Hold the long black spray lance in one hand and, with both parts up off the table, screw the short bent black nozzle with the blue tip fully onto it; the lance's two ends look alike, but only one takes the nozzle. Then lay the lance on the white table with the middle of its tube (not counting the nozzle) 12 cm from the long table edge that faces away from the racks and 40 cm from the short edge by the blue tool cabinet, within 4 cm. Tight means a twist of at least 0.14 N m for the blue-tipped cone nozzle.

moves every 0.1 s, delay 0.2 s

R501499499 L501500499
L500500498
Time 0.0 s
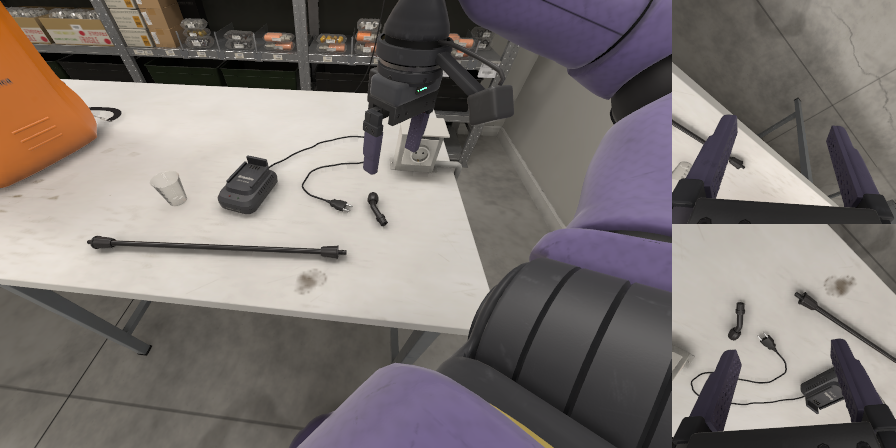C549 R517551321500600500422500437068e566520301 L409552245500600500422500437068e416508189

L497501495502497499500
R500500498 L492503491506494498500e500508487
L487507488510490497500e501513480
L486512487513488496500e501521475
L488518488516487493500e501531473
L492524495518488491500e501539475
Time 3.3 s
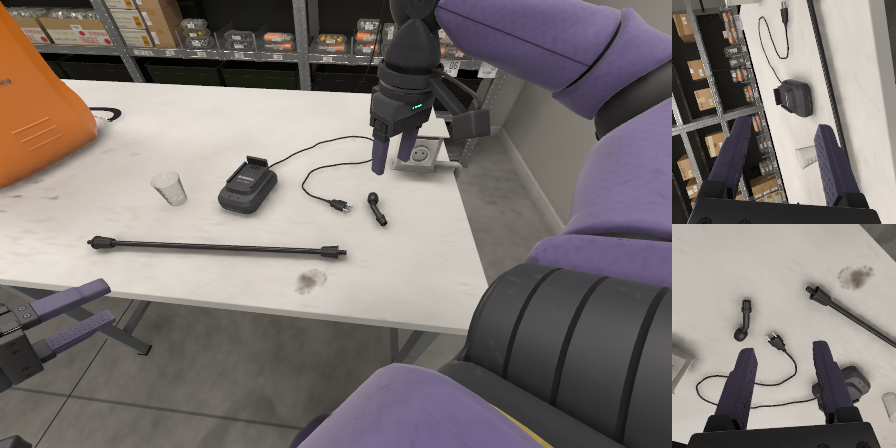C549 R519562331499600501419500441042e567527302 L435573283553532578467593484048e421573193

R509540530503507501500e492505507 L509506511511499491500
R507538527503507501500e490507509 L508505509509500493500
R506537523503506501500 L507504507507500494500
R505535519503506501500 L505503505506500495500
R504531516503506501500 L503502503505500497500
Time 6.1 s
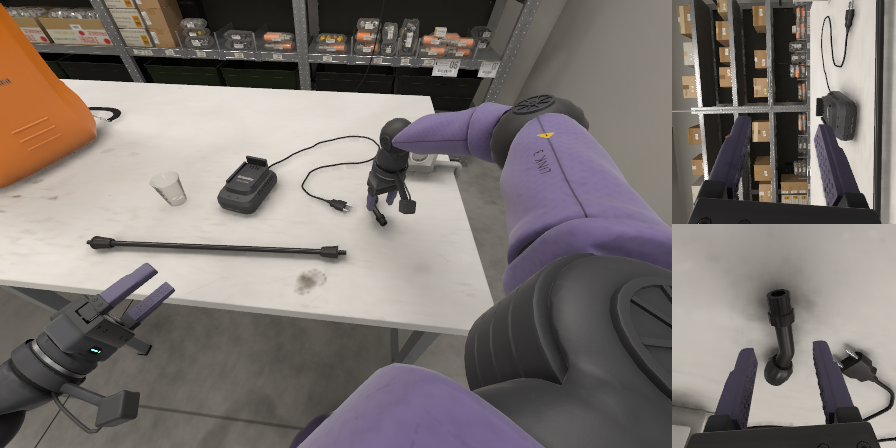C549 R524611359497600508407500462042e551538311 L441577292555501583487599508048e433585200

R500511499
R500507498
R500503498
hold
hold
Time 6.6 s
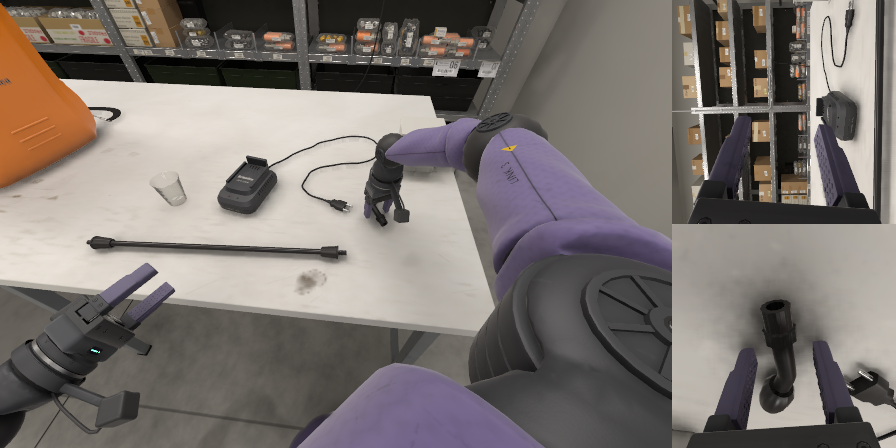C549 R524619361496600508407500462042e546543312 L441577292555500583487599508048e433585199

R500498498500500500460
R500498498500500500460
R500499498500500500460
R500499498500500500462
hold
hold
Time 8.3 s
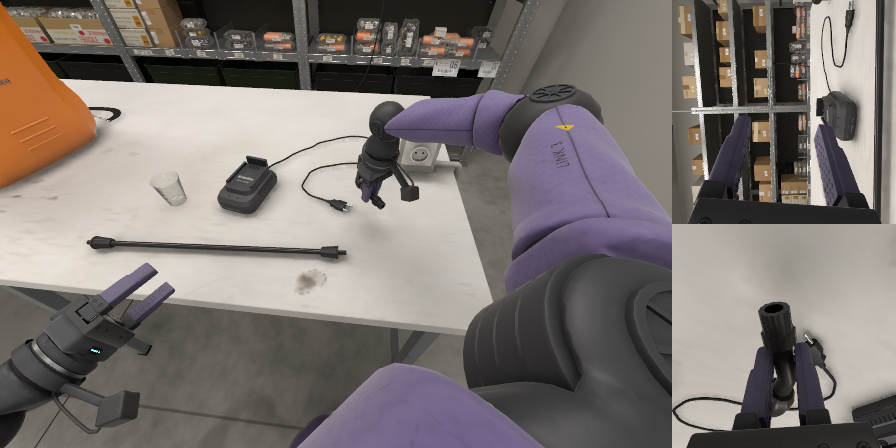C549 R516600356493599510425501434015e553535310 L441577292555500583487599508048e433585199

R467478476505468500500
R464481474505468500500e490490503
R462483473505467500500
R461485472506468500500
R460487470507468499500
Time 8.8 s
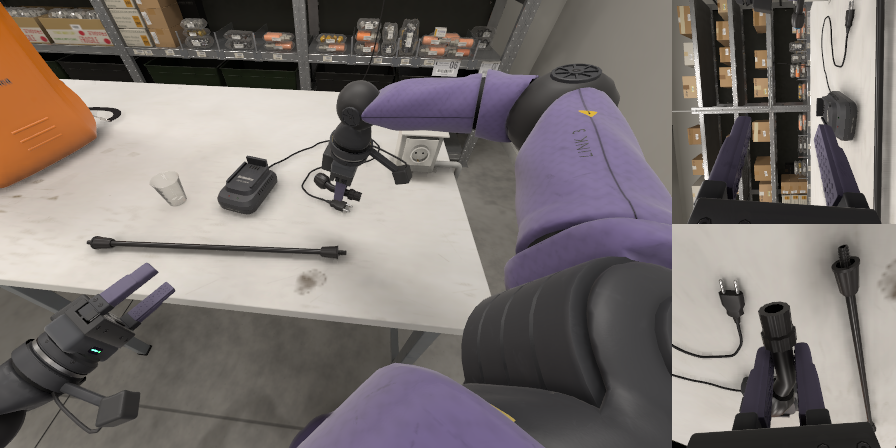C549 R498588345487598513476509403015e553531310 L441577292555500583487599508048e433585200

R461489470507468499500
R463491470506470499500e475490505
R465493471506472499500
R468494473506473499500
R472496475506476499500
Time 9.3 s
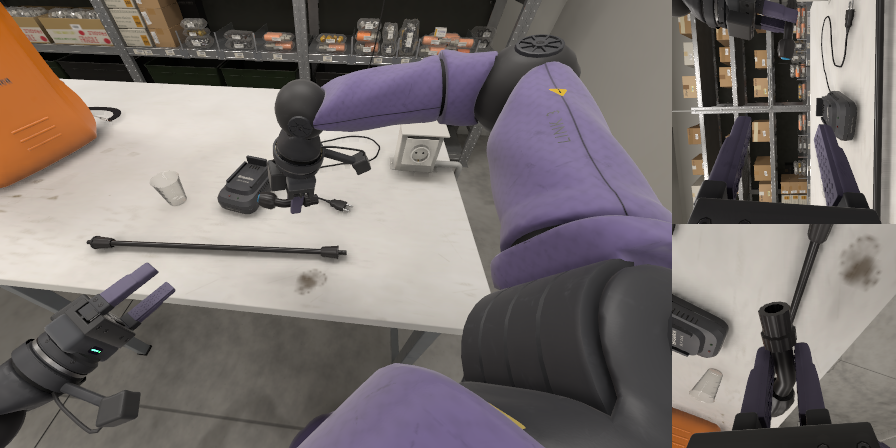C549 R478582330481597516534522409015e543526313 L441577292555500583487599508048e433585200

R476497477506478499500
R480498480505480499500
R482498482505482500500
R483498482504485500500
R484498481503489499500
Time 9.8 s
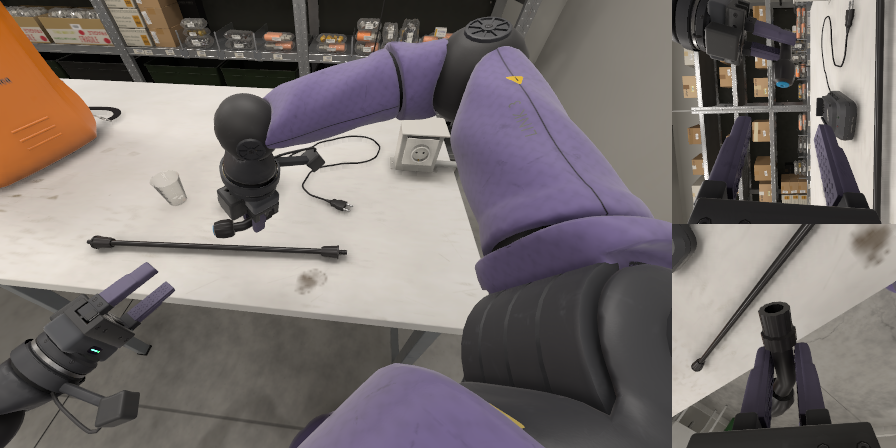C549 R463580317475595518571530437015e530523314 L441577292555500583487599508048e433585200

R485499482502493500500
R488499484501496500500e482496497
R491499487
R494499490
R498499494
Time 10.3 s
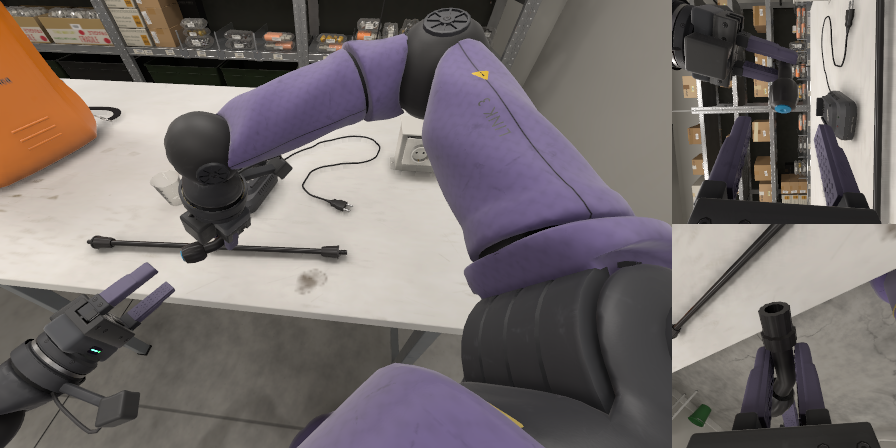C549 R456580309474595518579531447015e522522313 L441577292555500583487599508048e433585200

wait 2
R501500499
hold
L503499503501500500500
L507499508502500500500
L511499513502500501500
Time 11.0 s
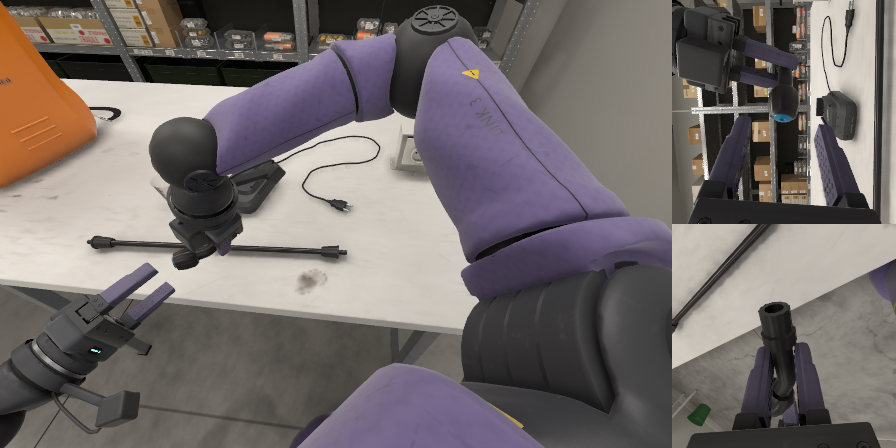C549 R454580307474595518579531447015e519521313 L441577292555500583487599508048e433585200

L513499516502500501500
L512498516502500501500
L510498513
R501499499 L508499510
L507499507
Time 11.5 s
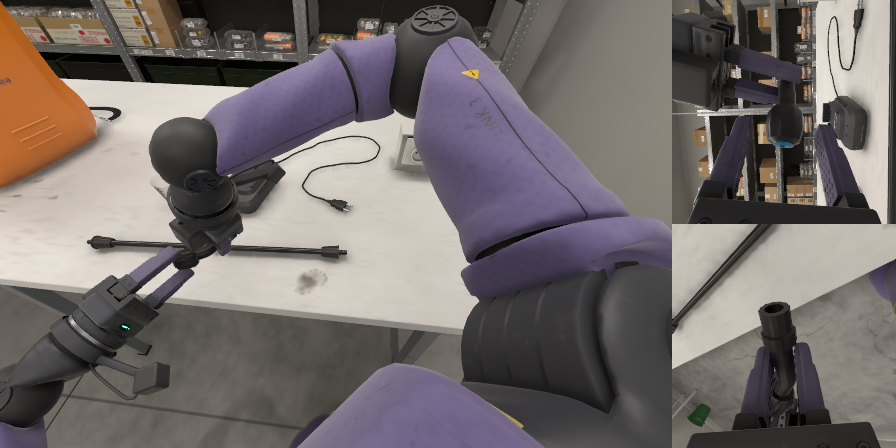C549 R454580307474595518579531447015e519521313 L446577300556498583486598512048e435587206

L505499504
hold
hold
L501499499500500500460
L501499499500500500460
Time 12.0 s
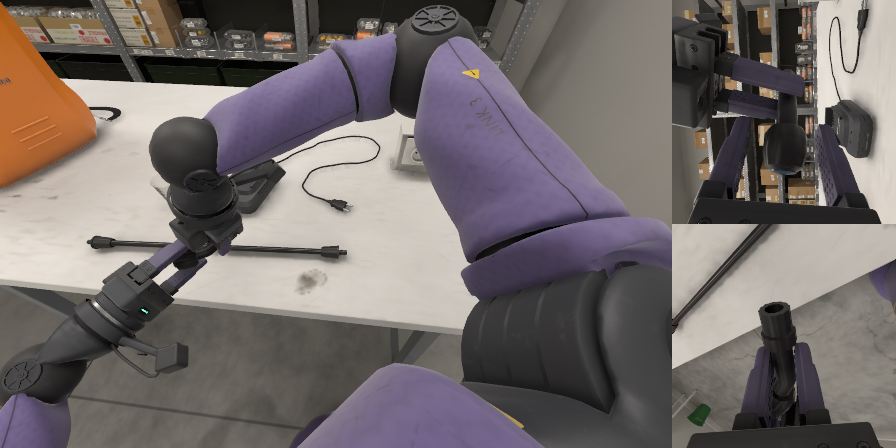C549 R454580307474595518579531447015e519521312 L449577304556498583486598512048e436587210

L501499499500500500460
L500499499500500500470
hold
hold
R501500499501500500527
hold
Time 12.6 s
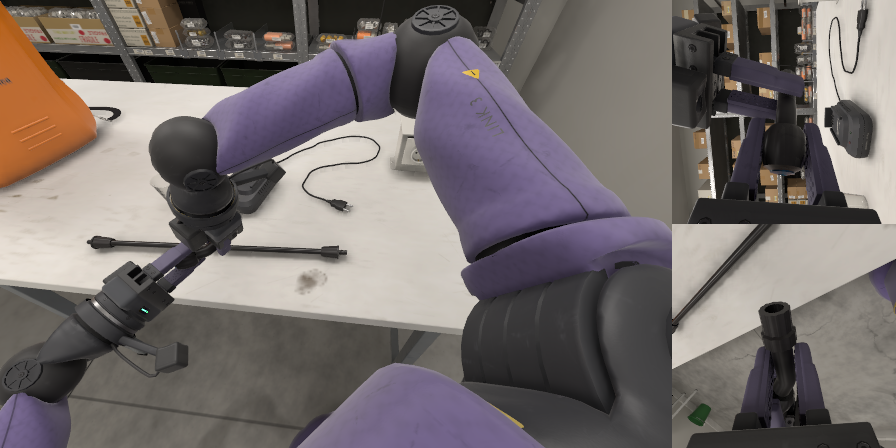C549 R454579307474595518579531447015e519521312 L449577304556498583486598512028e436587210

R501500499500500500500
hold
R501499499
hold
R503495500
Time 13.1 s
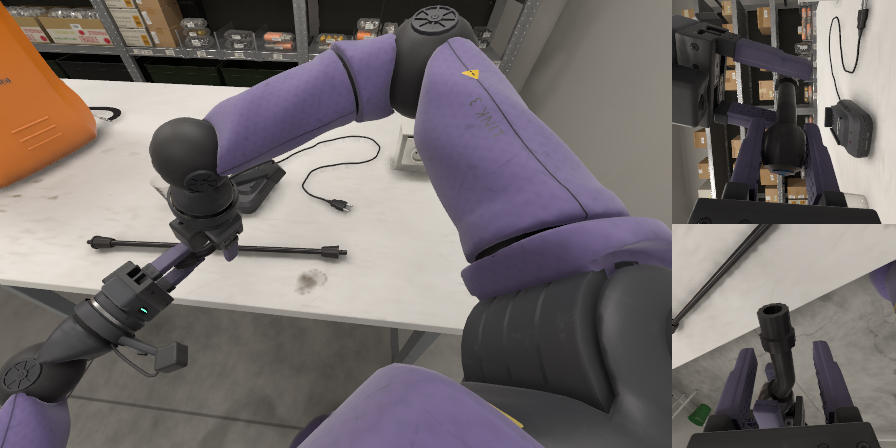C549 R454580307474595518579531447042e519521313 L449576304556498583486598512028e436587210

R507488502
R513483506499502500500
R517479511498506499500
R518483515495512498500
R516492518492518497500
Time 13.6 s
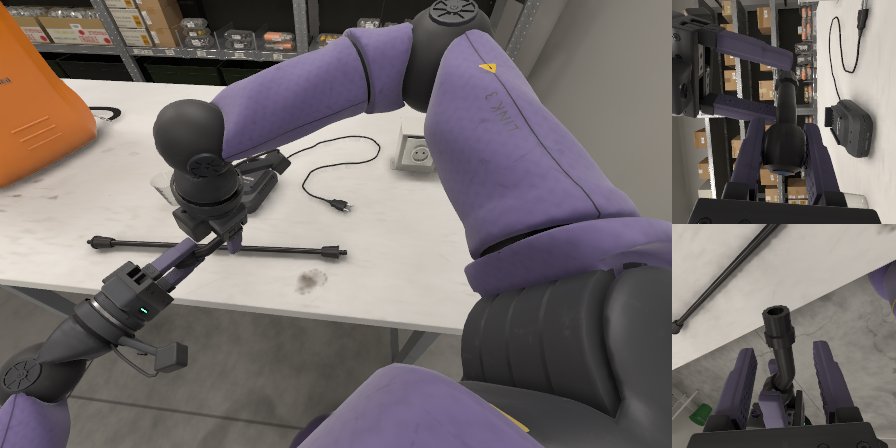C549 R458574309475595517578531445042e526519313 L449576304556498583486598512028e436587210

R513503520491523496500
R511514521492525495500
R508522520492526494500e489509502
R506527518493525494500e485509501
R504529516495523495500e485513501
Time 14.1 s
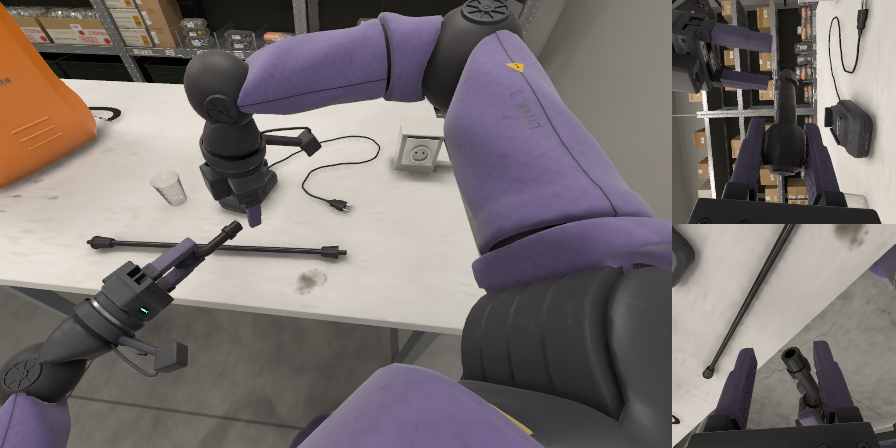C549 R465575321487599510551516416042e527522313 L449577304556498583486598512028e436587210

R503530514496521495500
R502529511497519495500
R502527508498517495500
R501525506498515496500
R501524504498512496500
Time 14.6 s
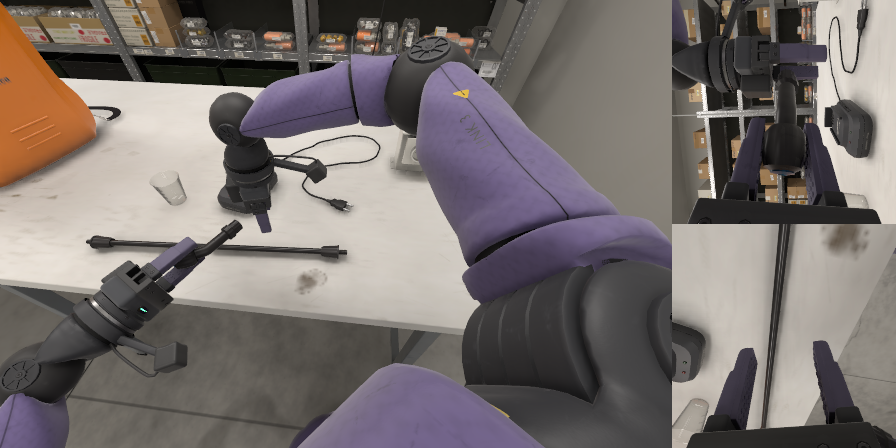C549 R467590329499600504517504402042e521528314 L449576303556498583486598512028e436587210

R501522503499509497500
R501519502500506499500
R501515500500503500500
R501512500
R501507499
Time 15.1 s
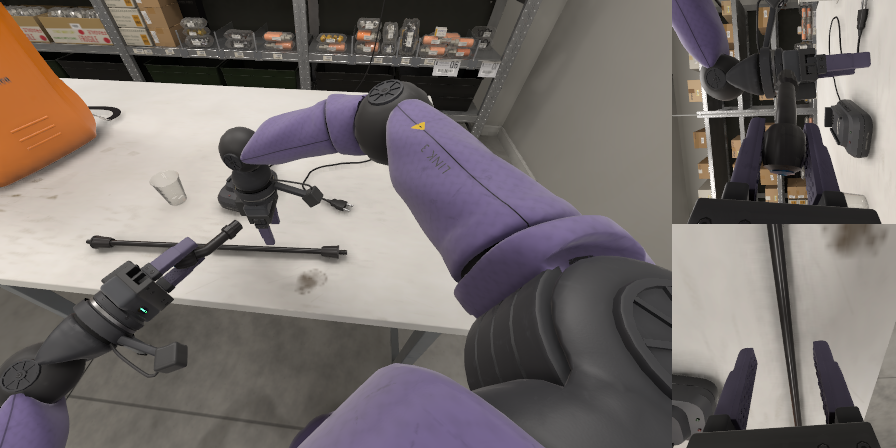C549 R467604332506600500496500400042e514537313 L449576303556498583486598512028e436587210

R501502498
hold
hold
hold
hold
hold
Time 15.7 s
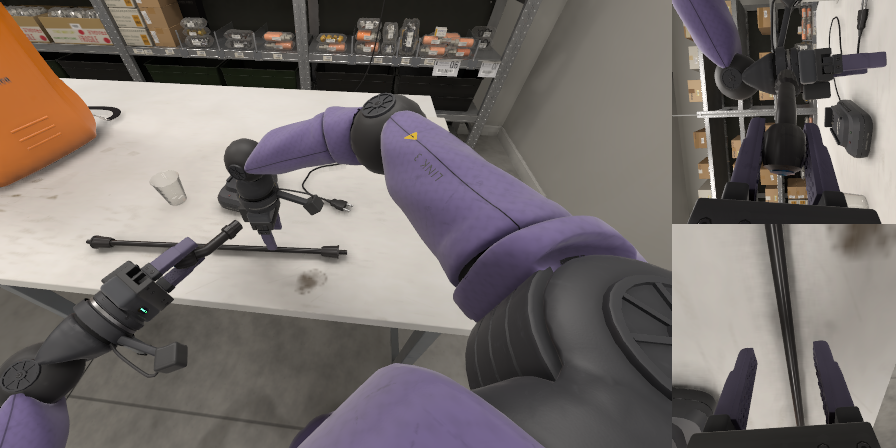C549 R467607332506600500496500400042e514538313 L449576303556498583486598512028e436587210

R502499499
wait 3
R501506497500500499500
R501513496
R501516497
R502517497
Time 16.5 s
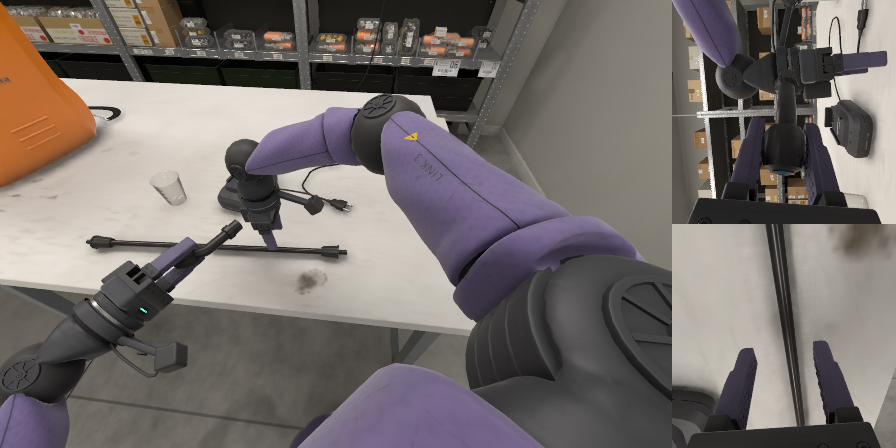C549 R467608332506600500496500400042e513539313 L449576303556498583486598512028e436587210

R502515498
R501512498e491507496
R501509498
R501506498
R501503499
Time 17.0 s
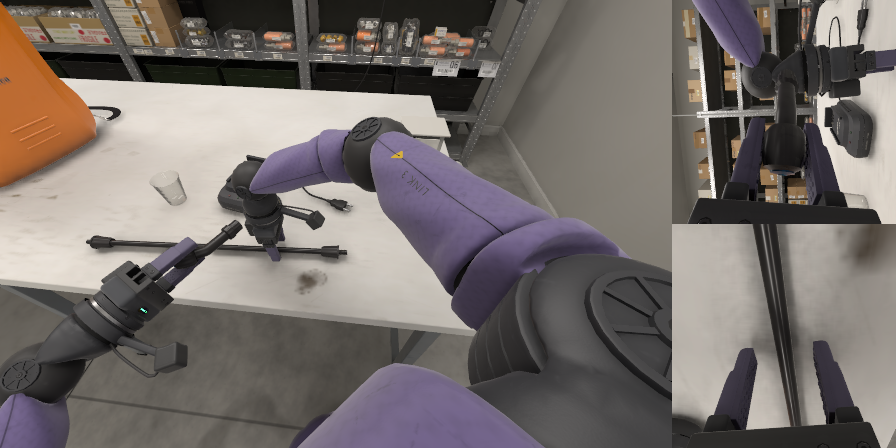C549 R468617331507600500496500400042e511544311 L449576303556498583486598512028e436587210

hold
R501499498
R501499498500500500460
R501499498500500500460
R501499498500500500463
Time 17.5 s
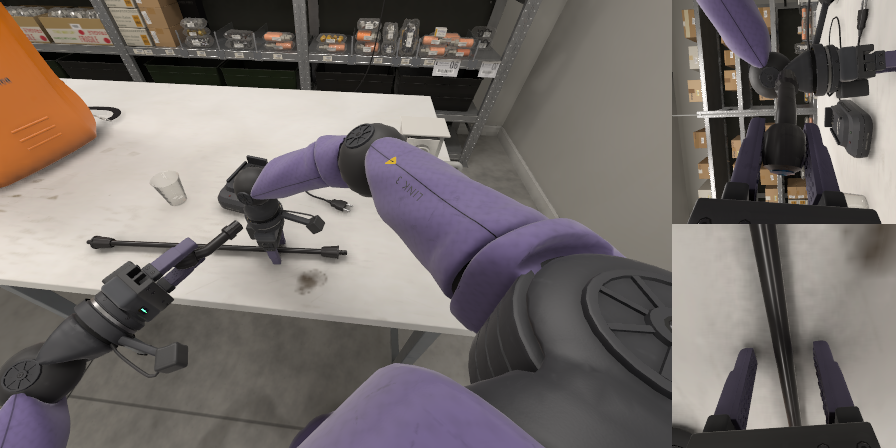C549 R468619331507600500496500400042e510545311 L449576304556498583486598512028e436587210

hold
hold
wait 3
R502489498 L501500499495500492500
R502479498 L501501499489500484500
R501469499 L501502498487500481500
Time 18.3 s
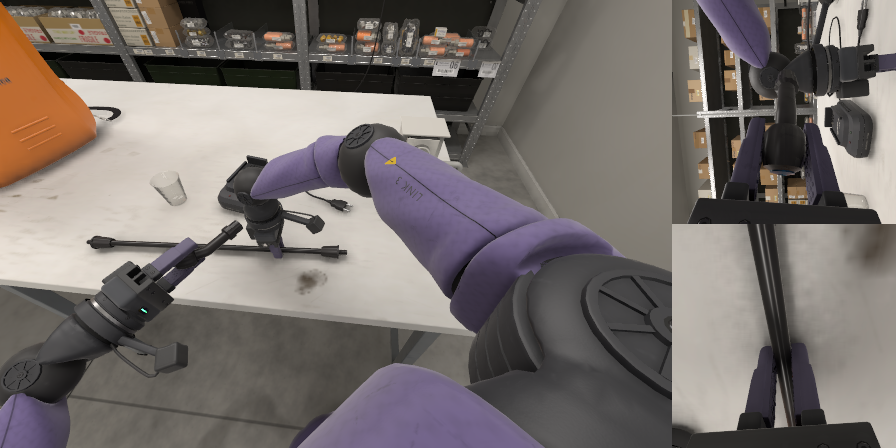C549 R468619331507600500496500400011e511544311 L449576304556498583488599511028e436587210

R501462500500502500500 L501502498486500479500
R503455501497507501500 L501502498486501478500
R505453503494513502500 L501502498486501479500
R507462506492518502500 L502502499486500479500
R508473507491521503500e502491501 L502501499486500478500
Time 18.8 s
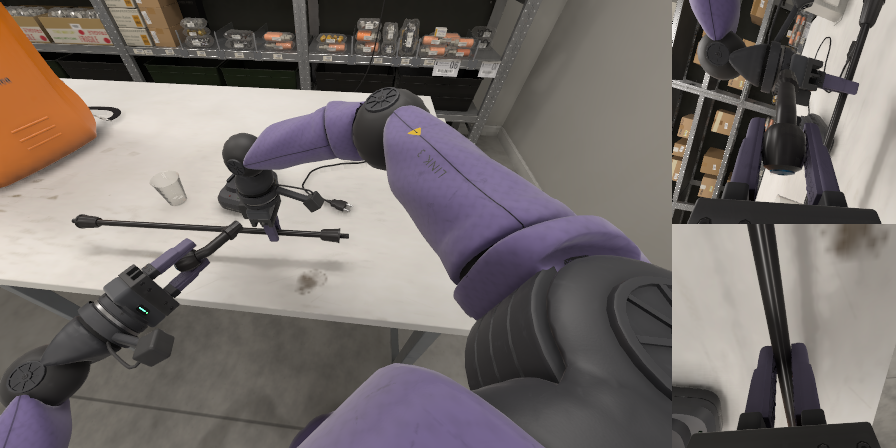C549 R469599332506600496488497401011e516534313 L449578303556498583526595485028e435586209

R508481507490523504500 L502501498486501479500
R508484508491523505500 L502501497486501479500
R508487508491523505500 L502501497486500478500e494496500
R508489507492522506500 L502501497486500479500
R507491507493522507500 L502501497486501479500
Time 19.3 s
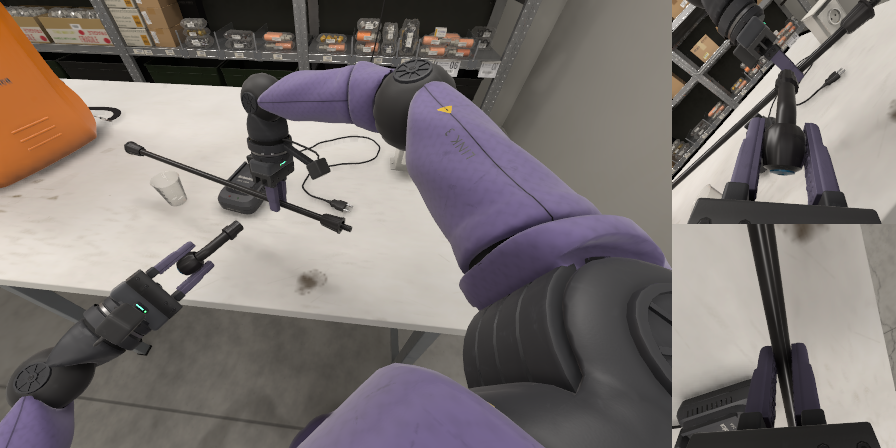C549 R472587337494598479450479416011e521531314 L450579303555498583560570462028e433585207

R507491507493523508500 L503500497486501479500
R508492507494523508500 L503500498485500478500
R508493507495522509500 L503500497486500478500
R507493507495522509500 L502499497486500479500
R507494507496523509500 L502499497486501479500
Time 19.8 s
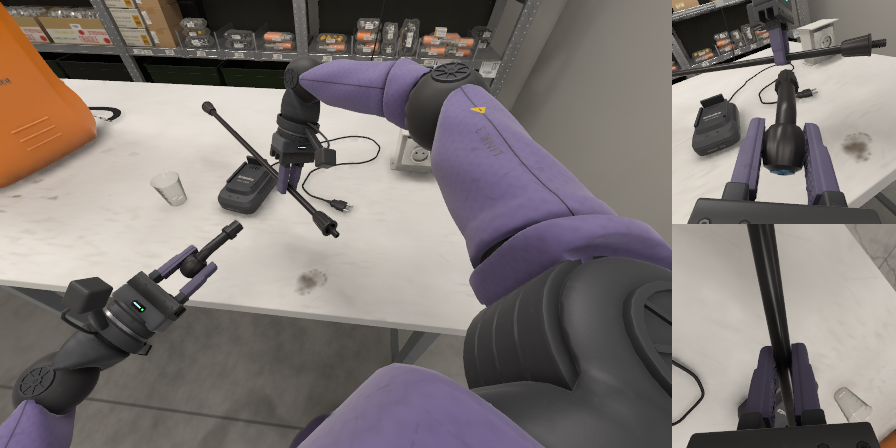C549 R476583342473592473425462446011e529532315 L451580302555498583579532448028e431584206

R506494507497523510500 L502499497486501479500
R506494507498522510500e523501496 L502499496486500479500
R506495507499522510500e523499495 L502498497486500478500
R506495507500522511500 L502499497486501478500
R506496507501521510500 L502498497486501479500
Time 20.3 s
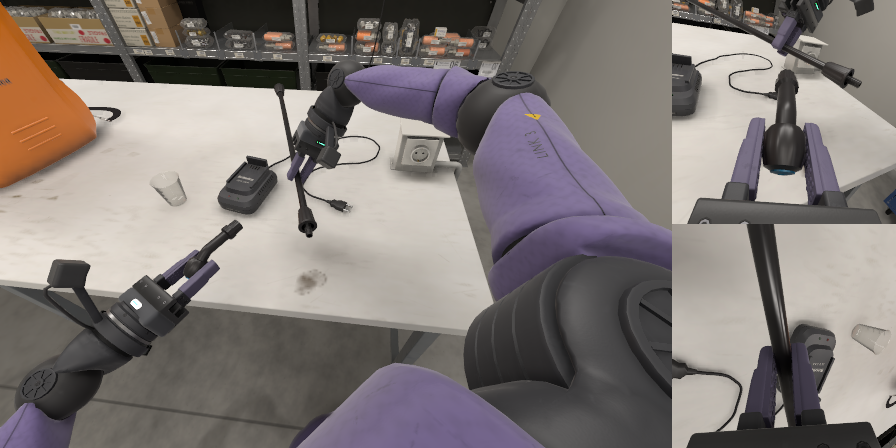C549 R479580347447583485418445485011e543534313 L452580302555498584582483446028e428582205

R505496506501520509500 L502498497486500479500
R504497504502518508500 L502498497486500479500
R504497503502517508500 L502497497486501478500
R503497502502515507500 L501497497486501478500
R502498500503513506500 L501497497486500479500
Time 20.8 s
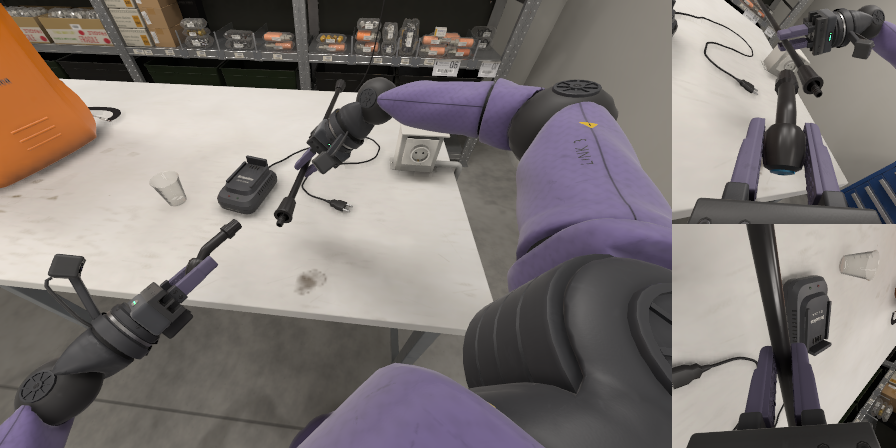C549 R482578352431571513431429517011e558534308 L453579301555498583562434457028e425579205

R501498498503512505500 L501497498487500481500
R500498497502511504500 L501497498490500485500
R498498495502509503500 L501498498494500491500
R497499493502507503500 L500499498
R496499492502505502500
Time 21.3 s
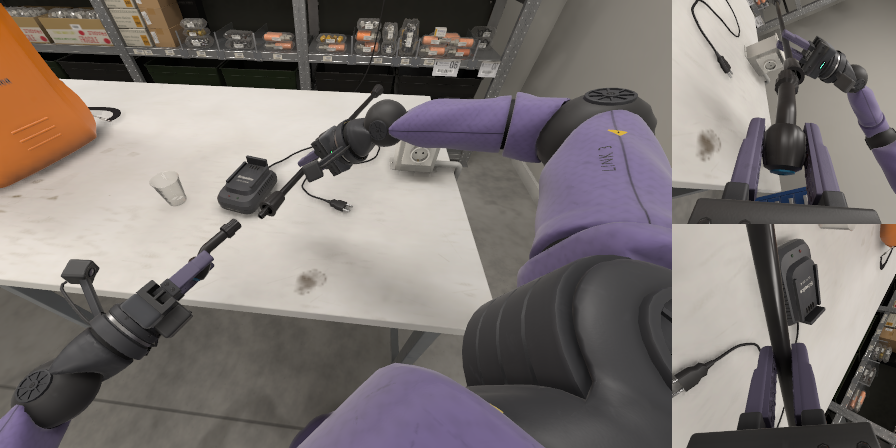C549 R483578352430563533445422530011e562535306 L454578300555498584535410475028e422576204

R495499491501503501500
R496498493501501501500
hold
hold
R501499499
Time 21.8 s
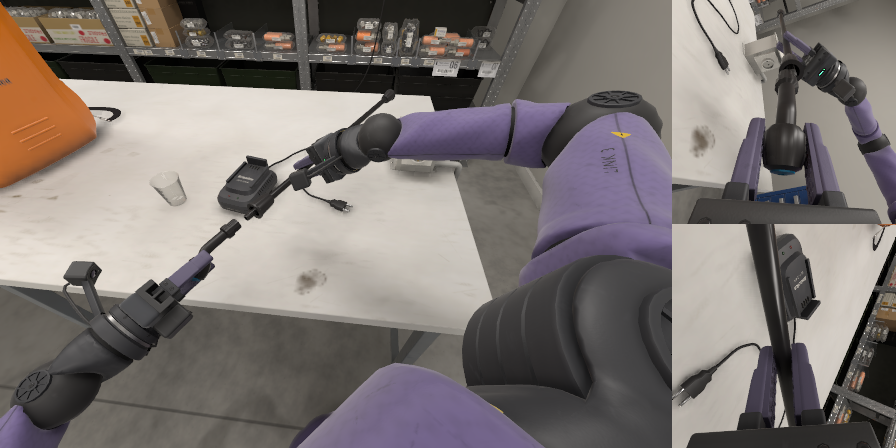C549 R481578350430559539450420531011e563535305 L454578300555498584534409476028e422576204

R501499499500501500500
R500499498
hold
R500499498501500499500
hold
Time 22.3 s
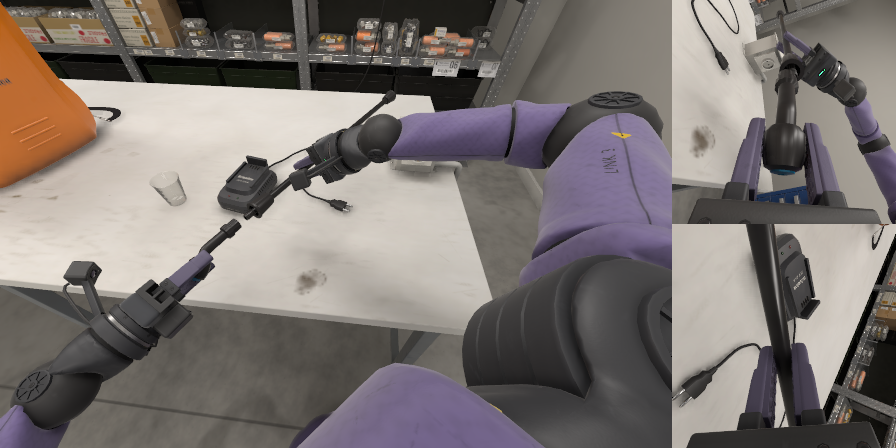C549 R481578350430559540450420532011e563535305 L454578300555498584534409476028e422576204

hold
hold
hold
R499499498
hold
hold
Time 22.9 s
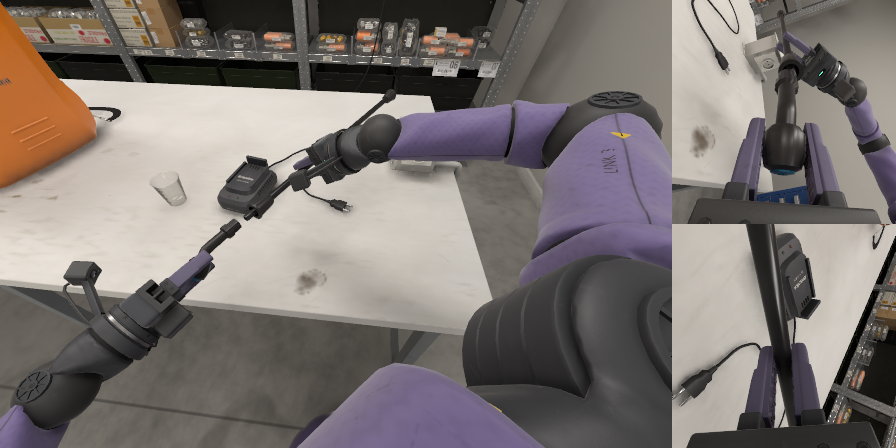C549 R481578350431560540449420532011e563535305 L454578300555498584534409476028e422576204

hold
L501498498
L503497499499500501500
L504497499499499501500
L504497499499498501500
L505497499498499501500
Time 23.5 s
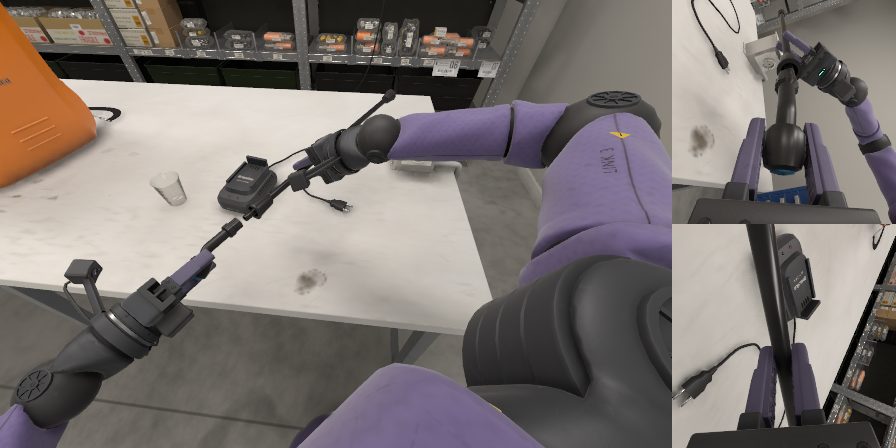C549 R481578350431560540449420532011e562535306 L454578301555500584535409477028e421575205

L505497500498499501500
L504497501
L504498501
L504498502e497496508
Re496497503 L503499503
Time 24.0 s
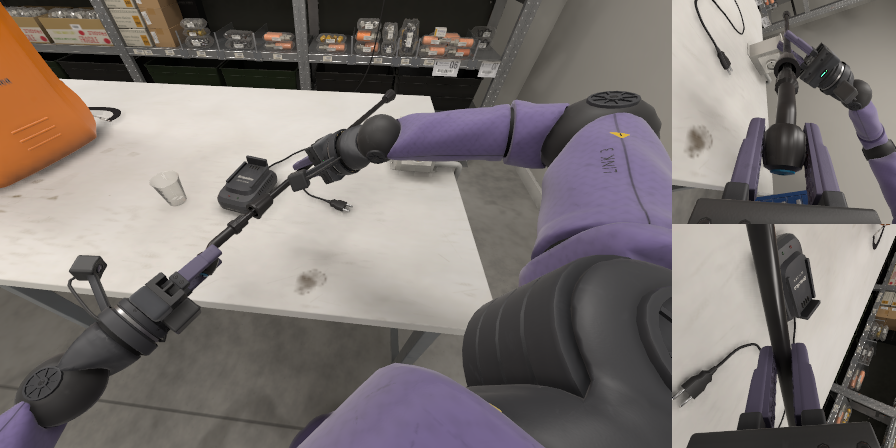C549 R481578350431560540449420532011e562535306 L457577302553502585537409480028e419572206

L502499503
L503499503
hold
L501500499
hold
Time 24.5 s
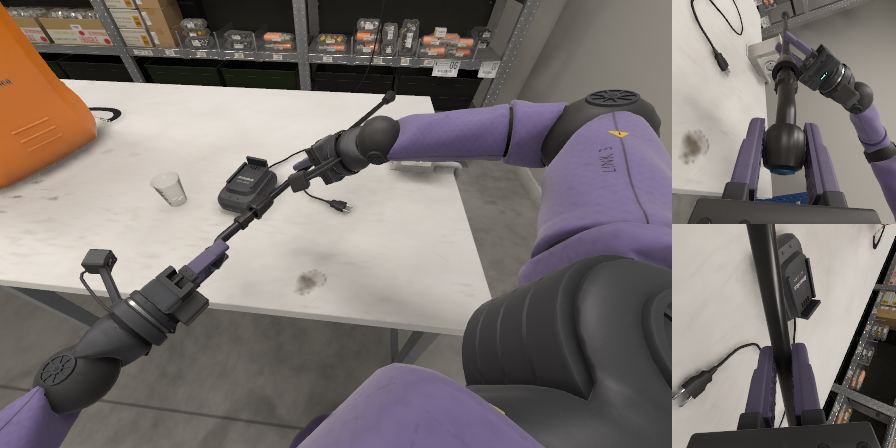C549 R481578350431560540449420532011e562535306 L458577304553502585536409480028e418572209

hold
R499498498500500499500 L500501500508500514500
R500499498499500498500 L499502501517500528500
R500499497499500498500 L498503501523500538500
R500499497499500497500 L496503502527501544500
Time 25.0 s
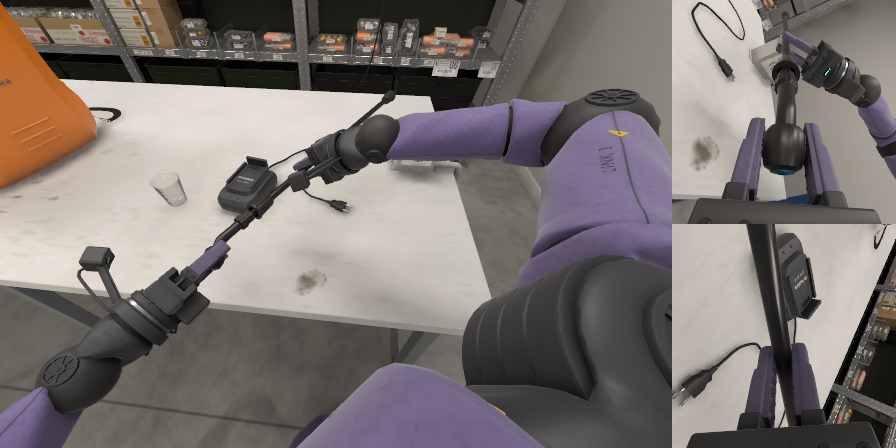C549 R481578350431561540449421532011e562535306 L458577304552502585549417472027e419572209

R499498497499500497500 L495502502529501547500
R499499497498499497500 L495501502530500548500
R500499497498499497500 L496500503531500548500
R500499497498500497500 L496498503531500547500
R500499497498500497500 L495497502530500547500e510509506
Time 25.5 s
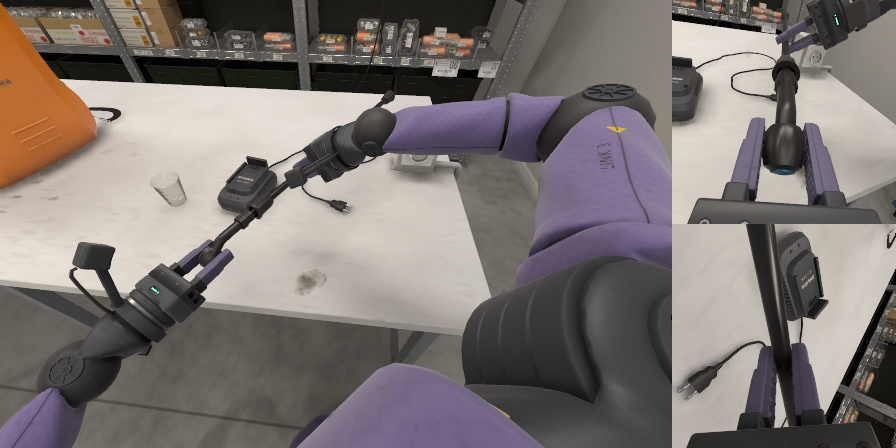C549 R481578350434565538445424535011e561534306 L456579306552502585585501448027e425579209

R500499497498500497500 L496495502530500547500e507507507
R500499497498499497500 L497494502531501547500e508506507
R500499497498499497500 L498494501531501547500
R500499497498499497500 L499493500531500547500
R500499497498500497500 L500492499530501547500
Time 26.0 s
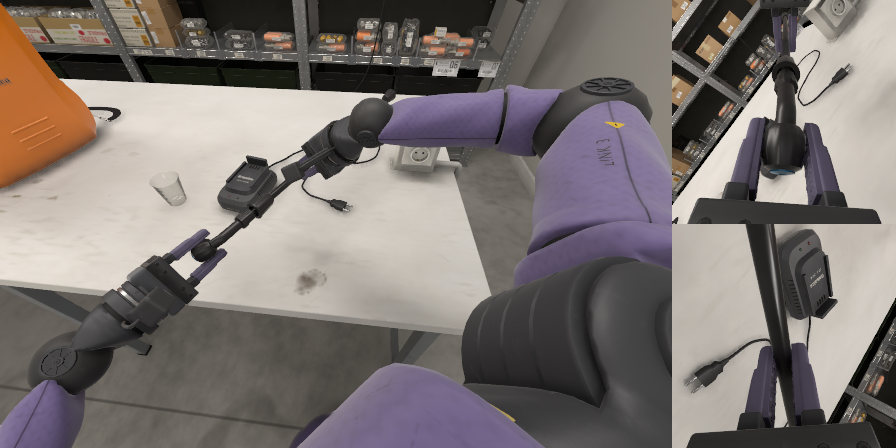C549 R481578350439571535440429537011e559533307 L454577307553500585532592479027e431584211

R499499497498500497500 L501492499530501547500
R499499497498500496500 L502493498531501546500
R500499497498500497500 L504493497531501547500
R500499497498500497500 L505493497530501547500
R500500497498500497500 L506495497530502547500
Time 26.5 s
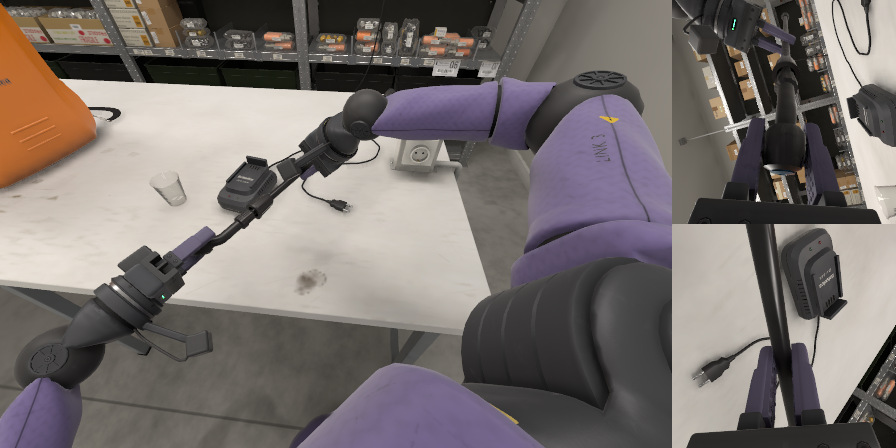C549 R481578350443575533436434540011e558532308 L454574307553500585455585528027e433585212

R499500498499500497500 L506496496530502547500
R499499497499499497500 L507497496530502547500
R500499497498500496500 L507499496530502547500
R500499497498500496500 L507500496530502547500
R499499498499500497500e492494503 L506501496530502547500
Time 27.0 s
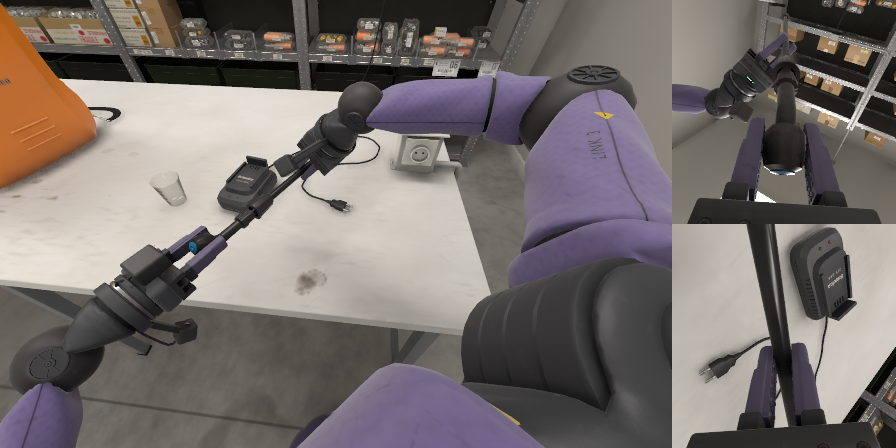C549 R481578349447579530433439542011e556531309 L456572306554502584416495554027e435586212

R499499497499499497500 L506503496530502547500
R500499497499500497500 L505504496529502546500
R500499497499500497500 L504504497527502543500
R500499498499500497500 L504504498524501539500
R500499498499500498500 L503504499520501533500
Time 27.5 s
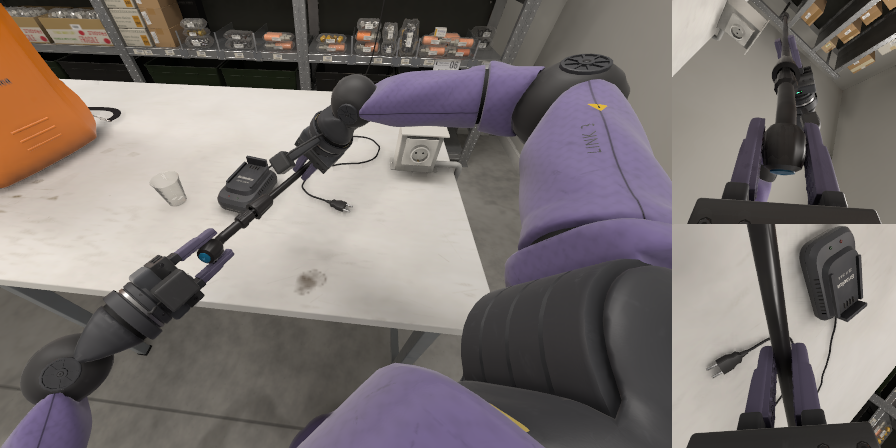C549 R481579349452583527429445544011e553529310 L458574304553502585462412527027e436587210

R499499498500500498500 L501503499515501525500
R499499497500500499500 L501501499508501514500
hold
hold
L502500499499500500520
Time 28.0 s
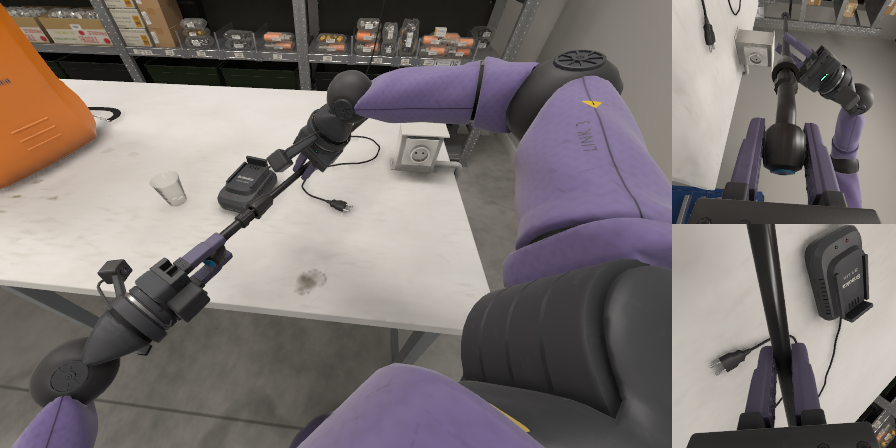C549 R481579349454585525428448545011e552528310 L459575304553503585506400499027e437588209

hold
hold
L500499498500501500500
L499499498499501497500
R501498499501500501500 L499499498491500483500
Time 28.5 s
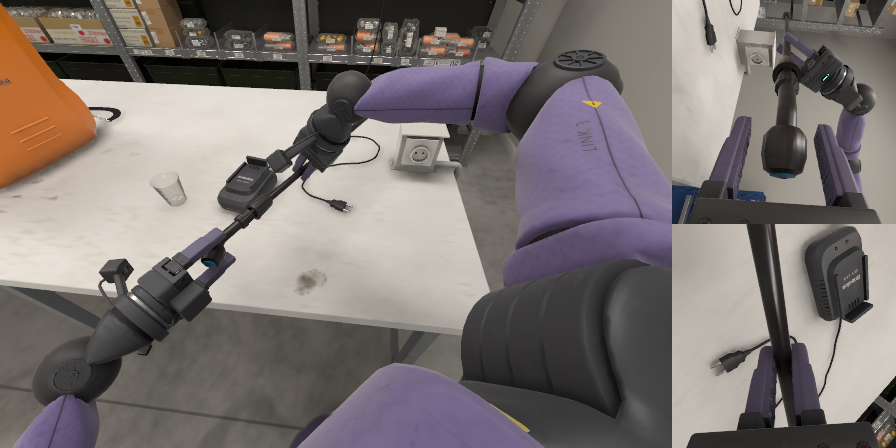C549 R481579349454585525428448545011e552528310 L459576304553503585506400500047e437588209

R500498499501500502500 L499499497482499468500
R500499498502500502500 L500499497475499459500
R500499498502500503500 L500499498472499455500e496498502
R500498498502500503500 L500499498471499454500
R500498498502500503500 L500500498471499453500
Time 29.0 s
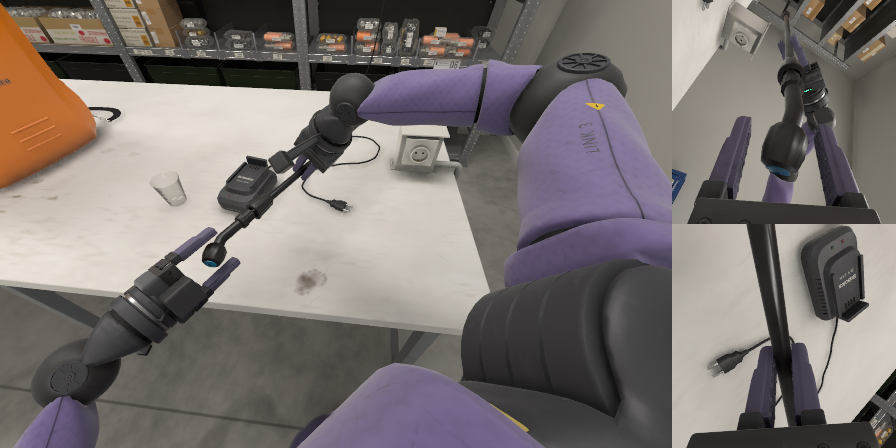C549 R481579349452583527429445544011e553529310 L459576304553501585458414528047e437588209

R500498498502500503500 L500500499471499453500
R500499498502500503500 L500499499471500453500
R499499499502500503500 L500499498471500454500
R500499499503500503500 L500499498471499454500
R500498498503500503500 L500499498471499453500
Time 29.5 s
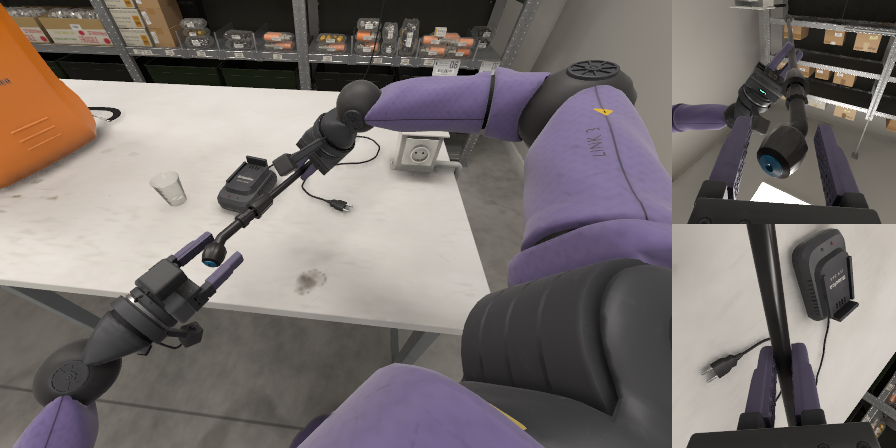C549 R481578349447579529433439542011e555530309 L459576304553501585415500553047e436588209

R500498497502500503500 L500500498471500453500
R500498498502500503500 L500500498471500453500
R500499499502500503500 L500499499471499454500
R499499498502500503500 L500499499471499454500e494496502
R500498498502500503500 L500500498471500453500
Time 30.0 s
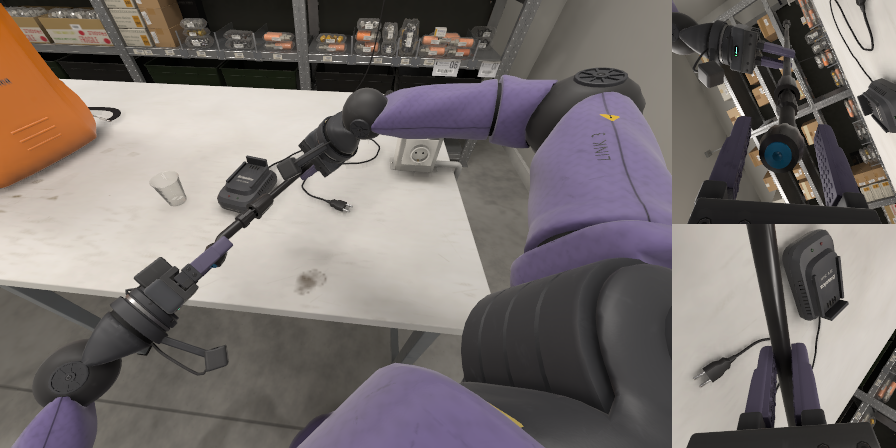C549 R481578350442575532436434540011e557531308 L459576304553501585457587526047e436587209

R500498498502500503500 L500500498471500453500
R500499498502501502500 L500499498471499454500
R500499498502501502500 L500499498471499454500
R500499498502500503500 L500499498471500454500
R499498498502499503500 L500499499471500453500
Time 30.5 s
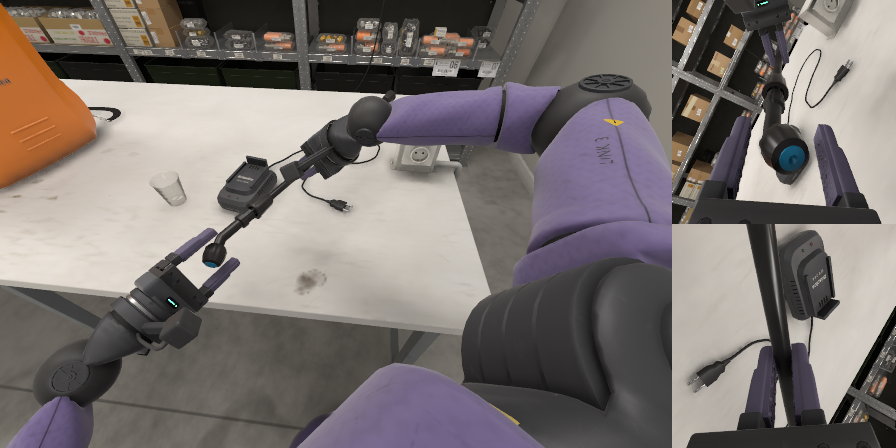C549 R481578350439571535440429538011e559532307 L459576304553501585541587473047e433586208

R499498498502500503500 L500499499471499453500
R500498499503500503500 L500500498471499454500
R500498498502500503500 L500500498471499454500
R500499498502500503500 L500499498471499454500
R500499498502500503500 L500499498471499454500e491493502
